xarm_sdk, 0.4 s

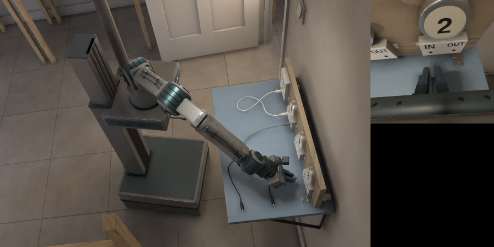R 719 -338 61, 65 16 -74, 24 -97 0, 11. Camera 635 -1036 1503, -21 52 -83, 97 18 -14
arm.set_servo_cartesian([719.4, -338.3, 61.2, -179.8, -42.0, 13.7])
arm.set_gripper_position(85)

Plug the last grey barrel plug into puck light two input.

arm.set_servo_cartesian([728.4, -335.7, 60.5, -179.9, -42.0, 14.0])
arm.set_gripper_position(1)
